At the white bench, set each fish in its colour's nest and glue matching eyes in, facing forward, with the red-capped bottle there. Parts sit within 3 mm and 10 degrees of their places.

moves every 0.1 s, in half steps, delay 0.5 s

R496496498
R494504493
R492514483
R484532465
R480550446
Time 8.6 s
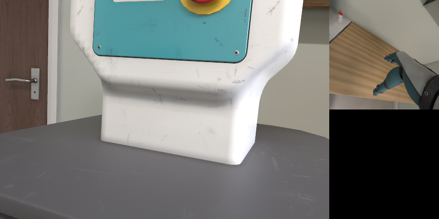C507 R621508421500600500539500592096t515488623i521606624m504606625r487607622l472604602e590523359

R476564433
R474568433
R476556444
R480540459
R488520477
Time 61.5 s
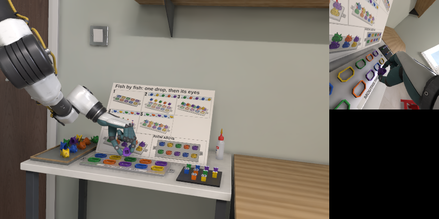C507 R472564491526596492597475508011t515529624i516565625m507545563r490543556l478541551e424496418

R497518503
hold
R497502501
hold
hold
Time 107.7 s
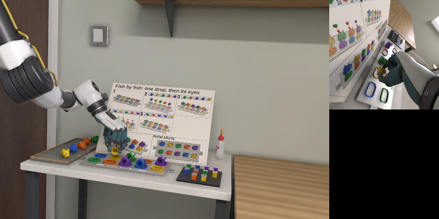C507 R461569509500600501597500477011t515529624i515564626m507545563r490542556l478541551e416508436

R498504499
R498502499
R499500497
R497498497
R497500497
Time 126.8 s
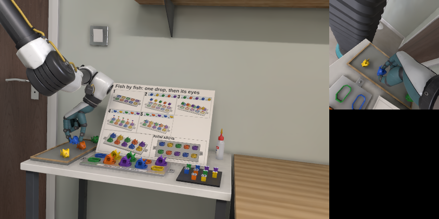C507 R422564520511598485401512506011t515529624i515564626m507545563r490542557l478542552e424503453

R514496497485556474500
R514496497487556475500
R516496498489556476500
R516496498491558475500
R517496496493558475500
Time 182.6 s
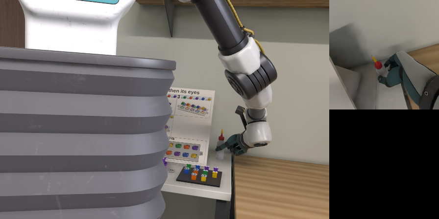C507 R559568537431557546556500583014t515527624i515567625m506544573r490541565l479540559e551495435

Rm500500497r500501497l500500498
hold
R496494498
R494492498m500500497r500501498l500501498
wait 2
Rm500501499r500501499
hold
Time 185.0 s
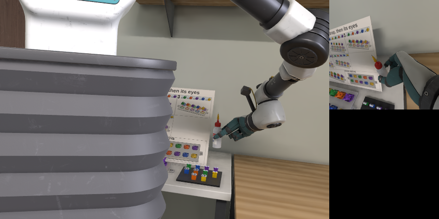C507 R549550511423560523527499596014t515527624i515567625m507545563r490543556l478542551e574475415

hold
hold
hold
R497498501
hold
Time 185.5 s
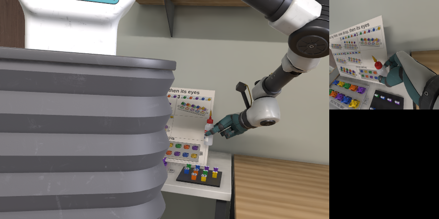C507 R542547507420557519524500597014t515527624i515567625m507545563r490543556l478542551e577469414

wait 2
B501503500
B502513499
B505527498
B507540498
B509550498
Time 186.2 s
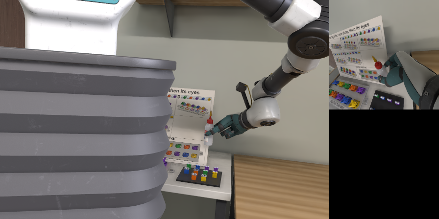C507 R542548507420557519524500597014t515527624i515567625m507545563r490543556l478542551e577470414

B510558497
R497496501500500500500 B511560496
B511559496
B510555497
B509548497
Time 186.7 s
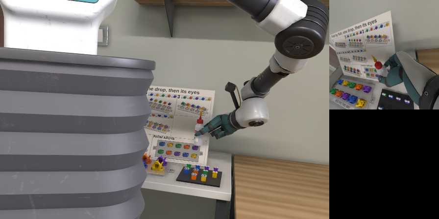C507 R534548506420556520524500597014t515527624i515567625m507545563r490543556l478542551e567469413

B507537498
B504525499
B501511500
hold
hold
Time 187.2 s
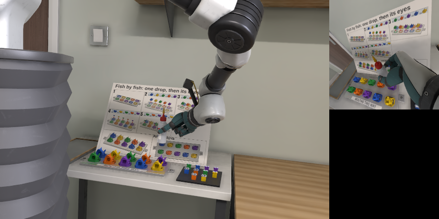C507 R499547503420557521525500597014t515527624i515567625m507545563r490543556l478542551e535470410

hold
hold
hold
hold
hold
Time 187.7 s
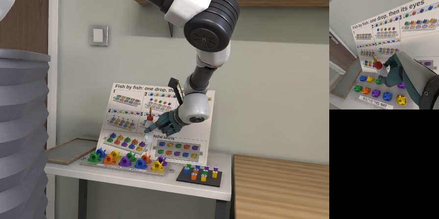C507 R491548503420556521526500597014t515527624i515567625m507545563r490543556l478542551e523470409

hold
R501498503502496494500
R498500506504490486500
R496502509506482476500
R496504514509476469500
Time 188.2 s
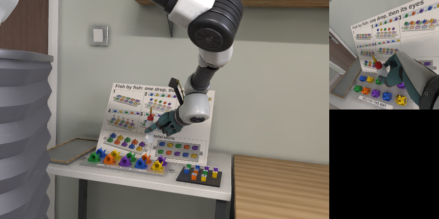C507 R491547503420557521526500597014t515527624i515567625m507545563r490543556l478542551e524470409

R497504516511474463500
R497506516510474461500
R498508514511474459500
R498508514511474459500
R498506514511478459500
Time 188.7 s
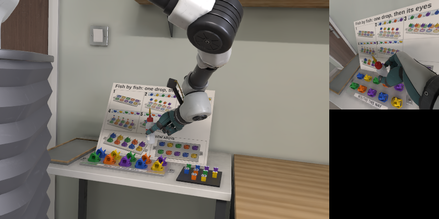C507 R492549504426565516516495598014t515527624i515567625m507545563r490543556l478542551e523470409

R496506514511480459500
R498506514511484459500
R498506514511486459500
R497506512513488460500
R497504512513492460500
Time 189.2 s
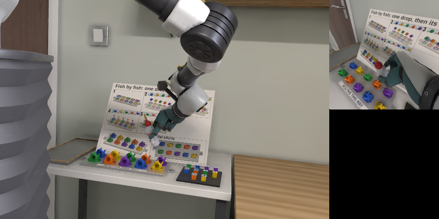C507 R493552507449585508490485598014t515527624i515567625m507545563r490543556l478542551e521475410

R499504508512496462500
R499502508512498462500
R499502506512502462500
R499500506512506462500t500510498
R498500504514508462500
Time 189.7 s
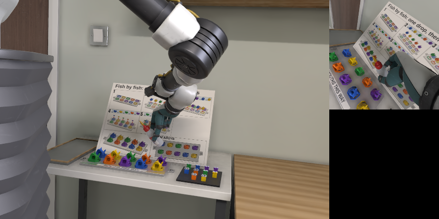C507 R494555511480597512471482594014t515527624i515567625m507545563r490543556l478542551e516484408

R498496504513510464500
R497496501513512464500
R497494501513514464500
R496496498512516462500
R498494499512516462500
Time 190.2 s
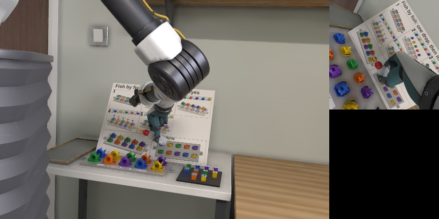C507 R495556513509597521467483593014t515527624i515567625m507545563r490543556l478542551e507495403

R496494498510516461500
R495494496509516458500
R492492494508516456500
R490492493508514456500
R490494493507510453500
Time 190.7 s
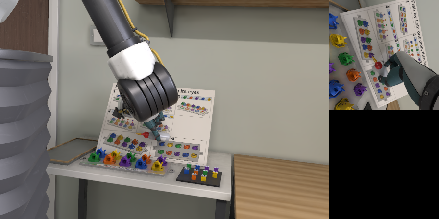C507 R496555513544585528473483595014t515527625i515567625m507545563r490543556l478542551e492507399

R488496493505508448500
R486498492504506445500
R484502491502502449500
R480508491501500457500
R477512492500498465500
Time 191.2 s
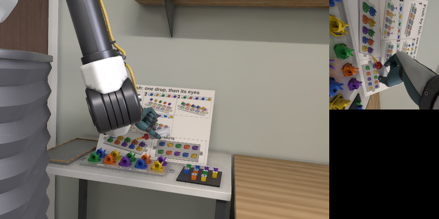C507 R496553512575561526480484597014t515527625i515567625m507545563r490543556l478542551e476515398

R478512495500498480500
R484510497
R490506498501500498500
hold
R498498499
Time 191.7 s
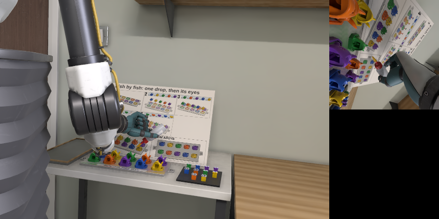C507 R493553510594525524478491597014t515527625i515567625m507545563r490543556l478542551e467518400

hold
hold
R494500499
R489504500
R487506499
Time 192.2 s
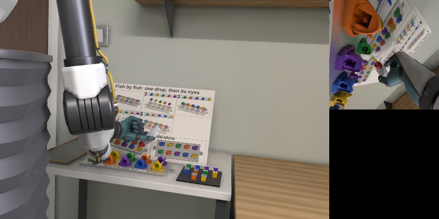C507 R490555509595518524477492597014t515527625i515567625m507545563r490543556l478542551e464518401

R489506500
R492504499
R494502499
hold
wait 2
R504492502
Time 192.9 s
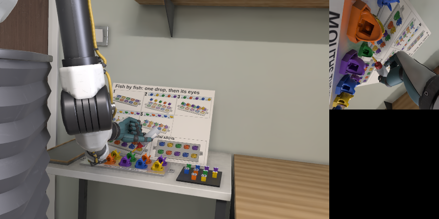C507 R488557509595518525477492597014t515527625i515567625m507545563r490543556l478542551e462518402

R508486501501500503500
R507480503503504512500
R501476507505508524500
R486476512507512540500
R472482514509512551500
R461488514510512559500
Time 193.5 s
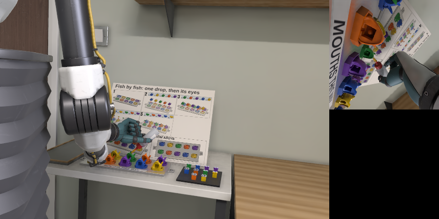C507 R488557509595518524477493597014t515527625i515567625m507545563r490543556l478542551e462518402

R454490515509510560500
R448492515507508560500
R444494513507506561500
R441496512505502561500
R438496513504498562500
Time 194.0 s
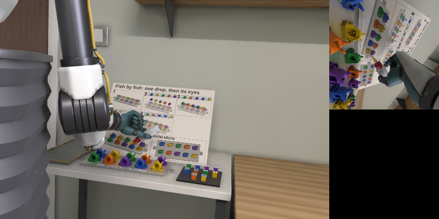C507 R487554511589542519487483598014t515527625i515567625m507545563r490543556l478542551e460519402

R434498513501496564500
R430498512499492563500
R426498510500488561500
R425498507498486560500
R424500505496482561500
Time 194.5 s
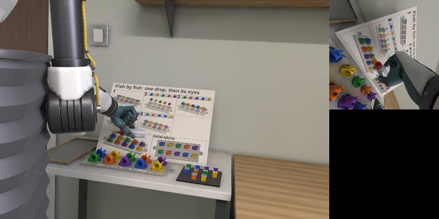C507 R473554515556581519505474597014t515527625i515567625m507545563r490543556l478542551e454519403

R423500502496480561500
R423502498494482560500
R424504496494482560500
R427506493491484561500
R432510491489488561500
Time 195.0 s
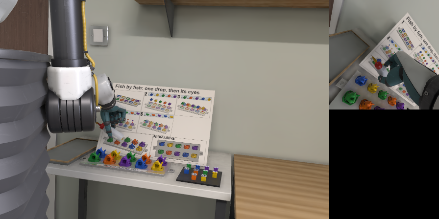C507 R453555518505598521510479597014t515527625i515567625m507545563r490543556l478542551e454519404

R440514488487492562500
R449518487487496557500
R463526491487498547500
R476530494491502531500
R489530495495502517500
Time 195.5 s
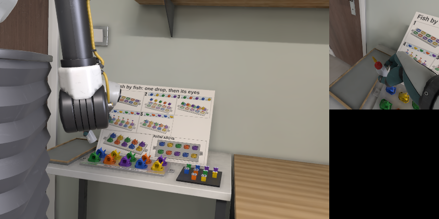C507 R434556517457589514504486599014t515527625i515567625m507545563r490543556l478542551e460518407

R495524496
R498512499
hold
hold
hold
